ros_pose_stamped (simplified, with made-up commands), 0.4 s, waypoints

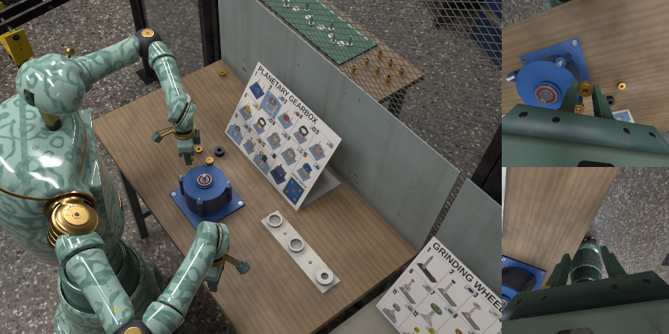R 369 -342 173, 1 0 -100, -50 -87 -1, 55. L 383 102 144, 0 0 -100, 17 99 0, 27. Base. Camera 281 -987 1511, 16 58 -80, 96 -28 0
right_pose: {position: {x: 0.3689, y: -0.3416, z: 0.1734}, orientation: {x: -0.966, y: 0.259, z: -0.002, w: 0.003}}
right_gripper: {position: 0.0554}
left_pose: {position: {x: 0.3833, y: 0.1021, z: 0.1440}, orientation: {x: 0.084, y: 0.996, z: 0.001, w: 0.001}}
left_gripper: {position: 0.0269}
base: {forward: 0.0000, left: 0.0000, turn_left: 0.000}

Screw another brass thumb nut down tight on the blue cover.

right_pose: {position: {x: 0.3684, y: -0.3412, z: 0.1733}, orientation: {x: -0.966, y: 0.259, z: -0.007, w: 0.000}}
left_pose: {position: {x: 0.3596, y: 0.0695, z: 0.1591}, orientation: {x: -0.124, y: 0.992, z: -0.002, w: 0.001}}
left_gripper: {position: 0.0143}
